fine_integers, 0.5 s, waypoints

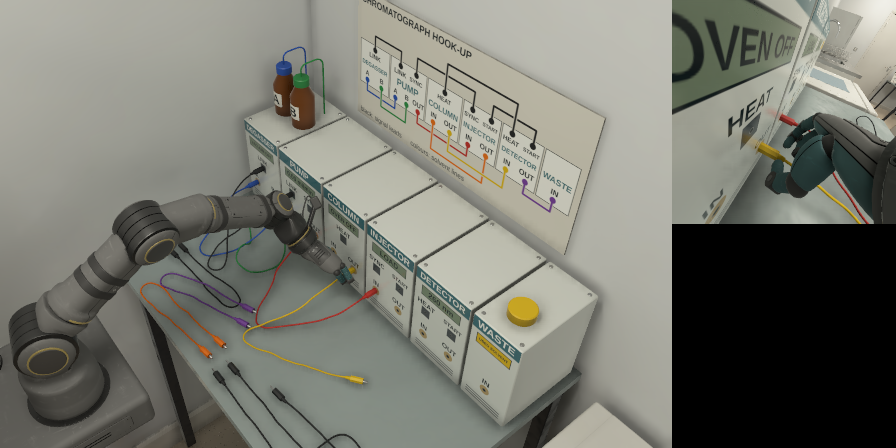R 637 -91 62, 44 0 -90, -1 -100 0, 11, tips 14 23 90, 14 57 91, 6 37 60. Base. Camera 21 -898 1163, 44 59 -68, 79 -61 -1
63723,-9084,6165,30588,-141,7037,1138,1446,2282,9045,1445,5696,9129,557,3665,6050,0,0,0

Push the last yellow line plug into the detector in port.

61350,-9371,6678,30546,-241,6736,827,1449,2609,8938,1452,5289,9015,557,3632,6143,5,5,0
